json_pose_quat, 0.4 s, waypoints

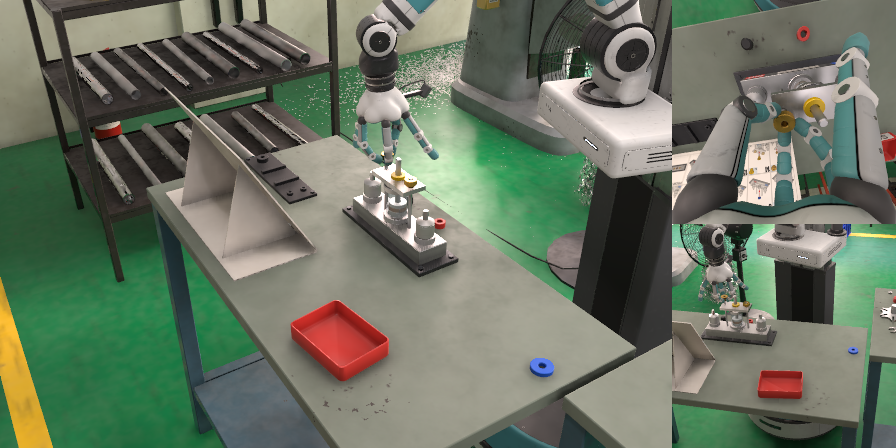R 543 -14 178, -8 4 -100, 70 71 -3, 22, tips 0 -19 146, 95 -31 143, 12 15 147, -10 15 146, -90 -29 145. Base. Camera 905 1274 857, -16 -83 -54, -98 21 -3
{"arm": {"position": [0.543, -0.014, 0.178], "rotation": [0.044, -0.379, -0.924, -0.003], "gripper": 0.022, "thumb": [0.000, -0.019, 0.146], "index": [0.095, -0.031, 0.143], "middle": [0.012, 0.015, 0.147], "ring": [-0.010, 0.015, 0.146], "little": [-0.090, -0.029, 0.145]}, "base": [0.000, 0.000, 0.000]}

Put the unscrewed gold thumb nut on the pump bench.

{"arm": {"position": [0.534, -0.017, 0.237], "rotation": [0.039, -0.399, -0.916, -0.003], "gripper": 0.007, "thumb": [0.000, -0.014, 0.144], "index": [0.101, -0.033, 0.139], "middle": [0.008, 0.009, 0.144], "ring": [-0.008, 0.013, 0.145], "little": [-0.090, -0.030, 0.144]}}
